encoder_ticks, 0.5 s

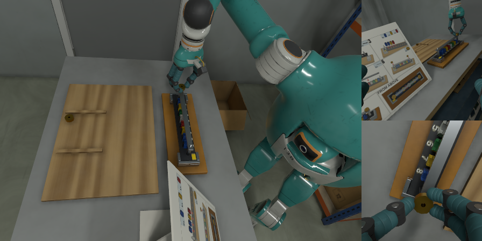R joints 120 137 -81 138 -69 92 -137, 272 -418 951, 1 0 -100, 97 -25 1, 15, tips 0 -17 145, 12 14 147, -12 16 147. L joints 47 50 22 123 -63 77 -132, 419 159 1069, 15 -97 -20, -96 -9 -28, 126, tips 0 75 145, 12 -74 147, -12 -74 147. Torso joints 380. Base. Camera 709 -100 1439, -52 -35 -78, -69 70 15
3413,3603,1122,3618,1268,3097,487,15,0,-17,145,12,14,147,-12,16,147,2583,2616,2304,3453,1327,2927,544,126,0,75,145,12,-74,147,-12,-74,147,380,0,0,2048

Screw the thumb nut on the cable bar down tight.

3335,3606,1177,3616,1284,3061,1256,0,0,-6,142,12,5,144,-12,6,144,2582,2616,2304,3453,1326,2927,543,126,0,75,145,12,-74,147,-12,-74,147,380,0,0,2048
